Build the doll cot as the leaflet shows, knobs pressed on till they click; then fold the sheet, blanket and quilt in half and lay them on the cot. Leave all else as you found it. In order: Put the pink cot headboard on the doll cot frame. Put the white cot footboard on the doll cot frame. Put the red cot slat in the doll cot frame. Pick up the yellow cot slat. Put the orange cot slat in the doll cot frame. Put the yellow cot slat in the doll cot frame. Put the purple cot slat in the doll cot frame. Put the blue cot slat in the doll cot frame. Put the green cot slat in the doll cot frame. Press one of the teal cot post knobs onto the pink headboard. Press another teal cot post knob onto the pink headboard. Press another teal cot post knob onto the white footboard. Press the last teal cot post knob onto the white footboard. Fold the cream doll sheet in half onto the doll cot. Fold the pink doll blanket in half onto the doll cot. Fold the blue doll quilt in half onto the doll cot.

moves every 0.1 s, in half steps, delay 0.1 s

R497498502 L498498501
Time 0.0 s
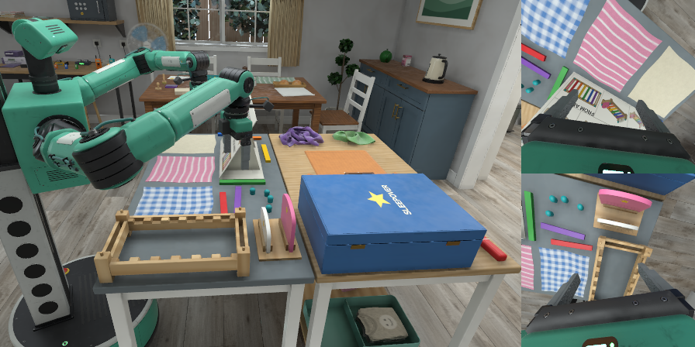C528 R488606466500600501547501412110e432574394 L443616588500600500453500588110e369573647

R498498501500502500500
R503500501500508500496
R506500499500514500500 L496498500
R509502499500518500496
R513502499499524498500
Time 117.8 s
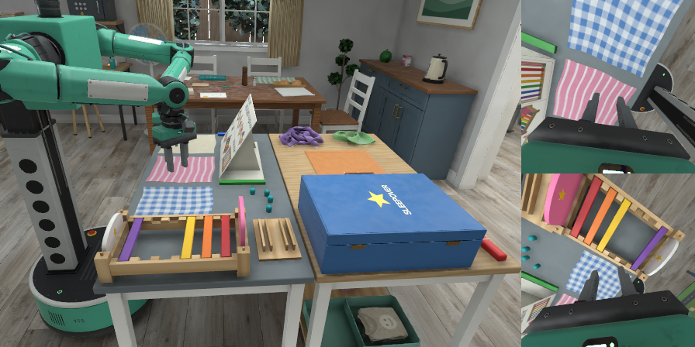C528 R448614463500600500432500427036e367542418 L418636551500600500404500471033e414564643

R500508528498492497500 L502498531500492500500
R501514544497486495500 L506498550500486500500
R501518556498482492500 L508500565500482500500
R503526571496478489500 L512500582500478500500
R504530581495474487500 L514498594500474500500
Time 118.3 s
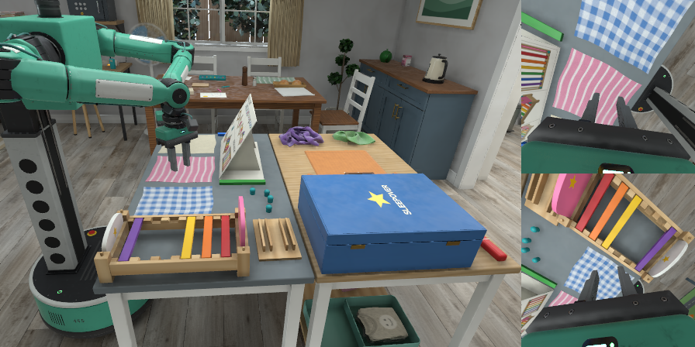C528 R448617472504600499439501421036e371542420 L420636560500600500407500462033e413564652

R504534588496472489500e556494532 L516498600500472500500
R504532588496472489500e559490537 L514500601500470500503
R506532587495472487500 L514500601500470500500
R504532588495472487500 L513498599500472500500
R504532588495472487500 L515498598500472500500
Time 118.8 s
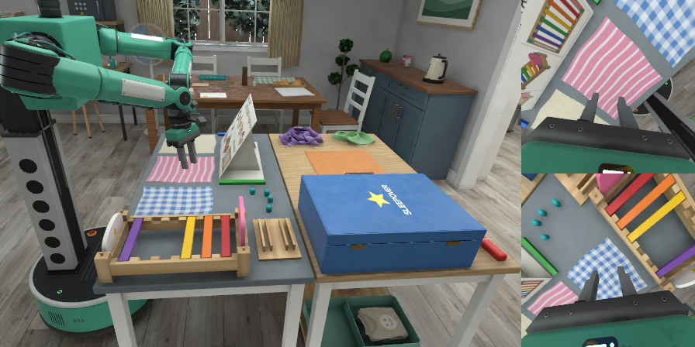C528 R450626494515599496460502408036e385541428 L425636585500600500420500440036e406563676

R504534588496472486500 L516500600500472500500
R506534587497472488500 L516500600500472500500e455486569
R505532590496472489500 L514500601500472500500e451490566
R510532587496474489500 L514498601500472500500e449492563
R516536586497478488500 L514500601501472502500
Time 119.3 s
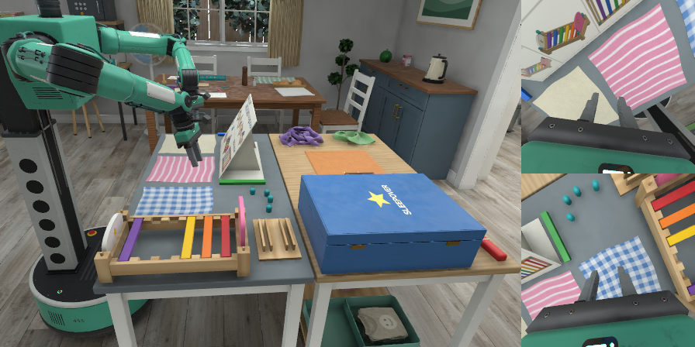C528 R452635517527596497485501401036e402543442 L430636611500600499438500421036e394561696

R526536582499482487500e555524572 L517498599503472501500
R531538579500484488500e551524574 L521500597502472499500
R535538577501484490500e545528571 L529504595502472499500
R536538576501484490500e539532570 L536508591500474500500e480502514
R534540564501488490500e532536565 L542508586500476500500
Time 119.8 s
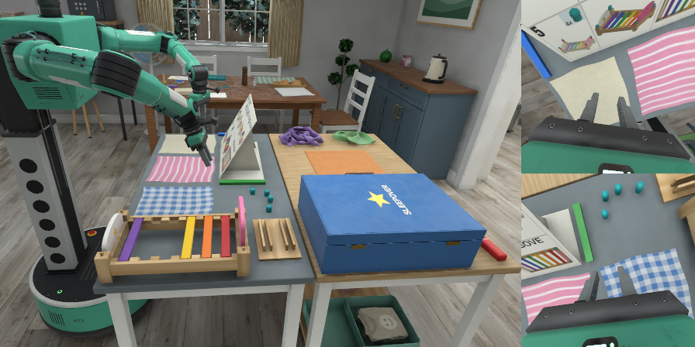C528 R460646539537593501502500400036e416549460 L436637637500600500460500408036e380559710

R531542551502490492500e525536557 L545508587500476500500
R526544531501494495500 L545510587502476499500
R523540514501496497500 L546510584502476499500
R516534504 L546510584500478500500
R510524501 L547510586500478500500
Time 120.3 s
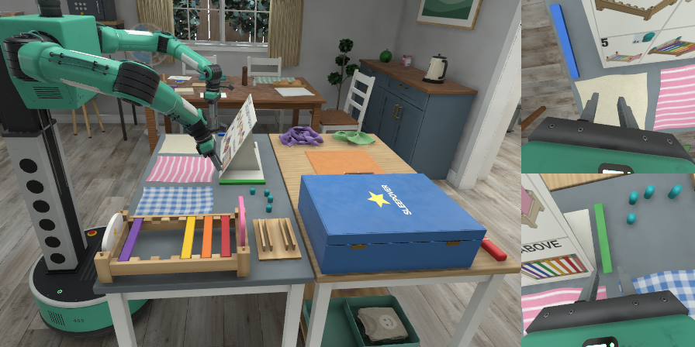C528 R468657551542591504510500400036e421558473 L448640660500600500482500402036e375560714

R504512500 L547508586501476497500
L548510583501476497500
L547514579502478499500
L544520569502480499500
L540536548502486499500
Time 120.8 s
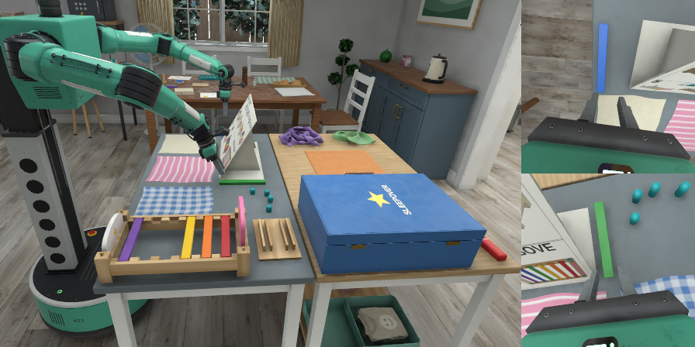C528 R470661551542591504510500401036e422560474 L462643683500600499503499400036e376562713

L533550524502492499500
L525556503
L520552495
L512542493
L508528493
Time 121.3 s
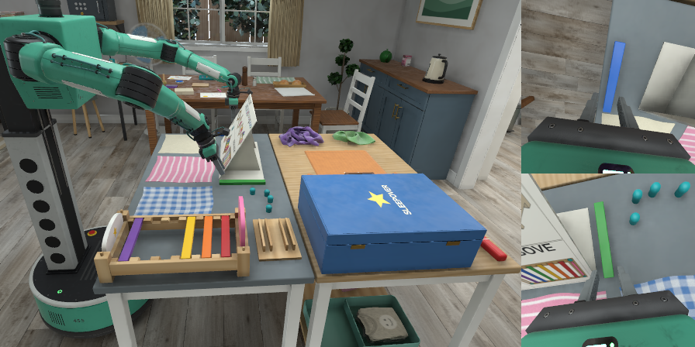C528 R470661551542591504510500401036e422560474 L471656690500600500510500400036e383569706

L504512495
L501502497
hold
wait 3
R498500497 L498496497
hold
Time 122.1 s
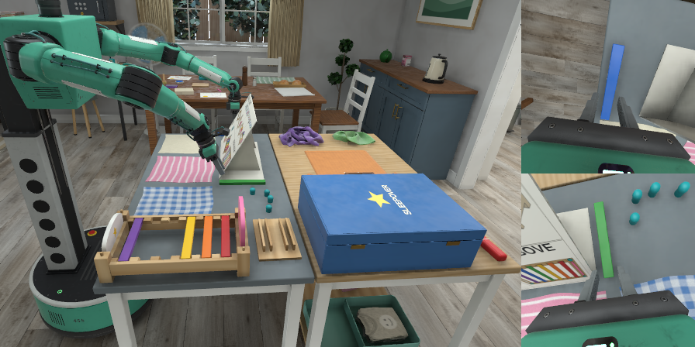C528 R470661551542591504510500401036e422560474 L472660689500600500510500400036e384572704

R498500497
hold
hold
L499498498
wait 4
R507510500499502498497 L500518496500498500500
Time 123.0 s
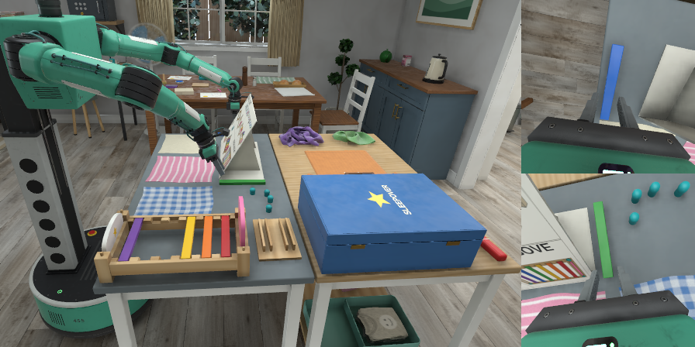C528 R470661551542591504510500401036e422560474 L472660689500600500510500400036e385572703

R515524505499504498500 L503540493
R517534506 L502552492
R516532504 L501546495
R509518499 L498528497
hold
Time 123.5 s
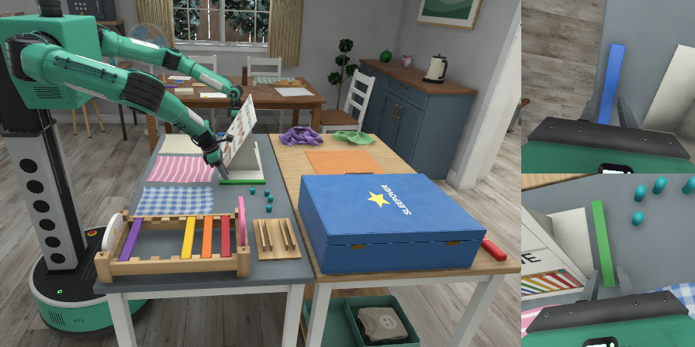C528 R474668552542591503508499400033e422565478 L473671688500600500511500401036e387577699

L497496499
hold
R499500498
R502504499 L499502498
R502506499 L497504499
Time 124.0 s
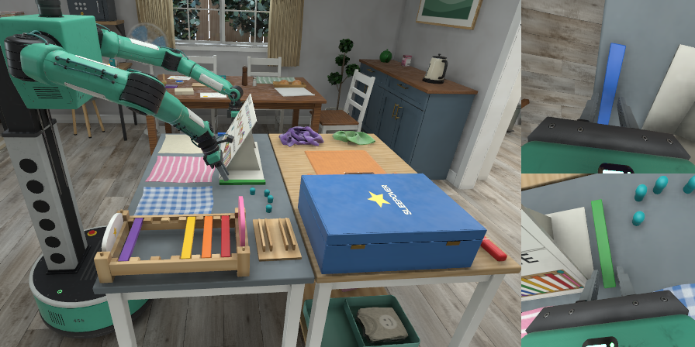C528 R474668552542590503508499400033e423565478 L473671688500600500511500401036e387578699

R504508500 L497504499500498500500
R504508500 L497504499
R502510499 L498506497
R502510499 L498506497
R503510498 L499504498
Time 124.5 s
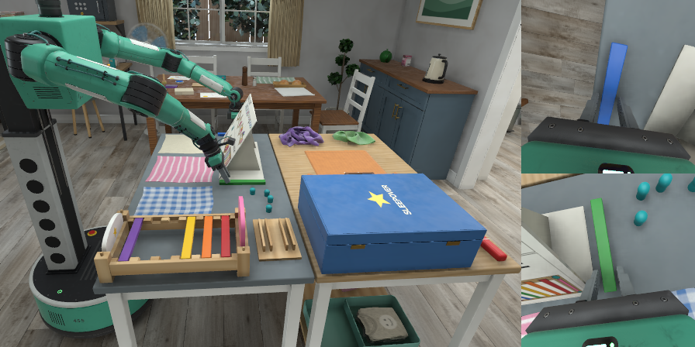C528 R475671552542591503508499400033e423567479 L473673688500600500512500401036e387579698

R503508498 L497504499
R502508499 L497504499
R503508501 L499504498
R504508500 L499504498
R502506499
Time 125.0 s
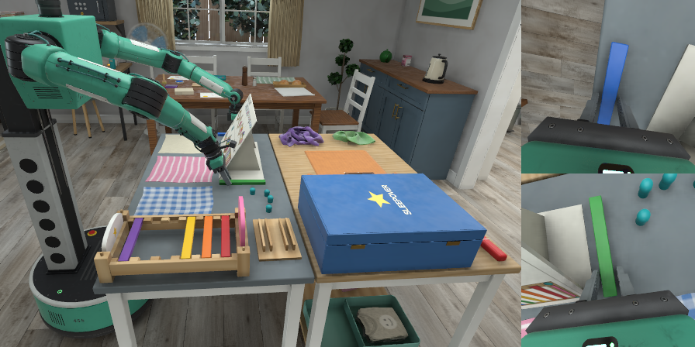C528 R477674552542590503508499400033e423569481 L473675688500600500511500401036e388580697

hold
hold
R497498499500502500467 L497496499500500500464
hold
hold
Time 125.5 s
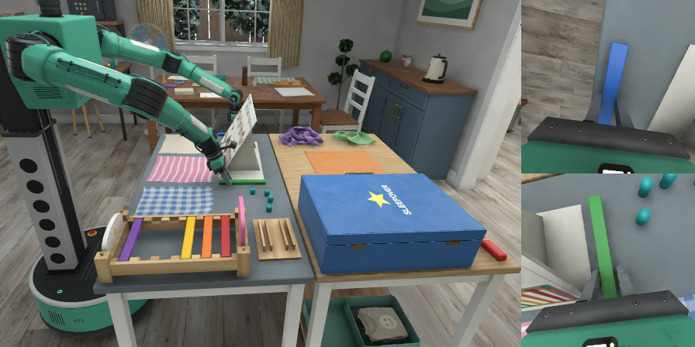C528 R477674552543590503507500400025e423569481 L473676688500600500512500401025e388581697

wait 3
R494486494 L496484498
R488472491 L496468498
R482454485 L496450500
R473444479502502499500 L489438497500502500500
R462436467500510500500 L470432492500506500500e480458537
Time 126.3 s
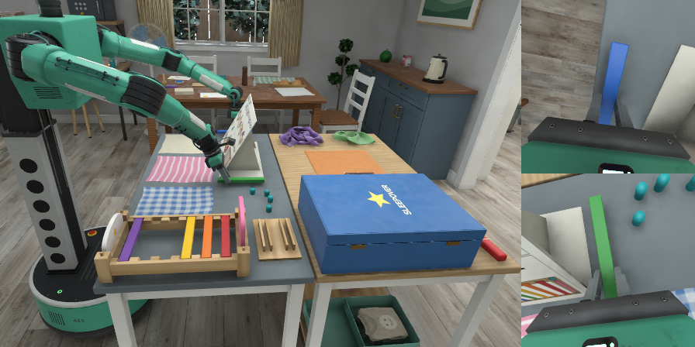C528 R475669551543590503507499400024e422566478 L473670688500600500511500401024e387577699

R448432456500516500500e485456448 L450430483500510500500
R441432449500520500500e481454444 L431434478500512500500
R439434445500524500500 L420438476498512501500
R443438443500526500500 L417442475498512501500
R448446440500526500500 L419444474499514503500
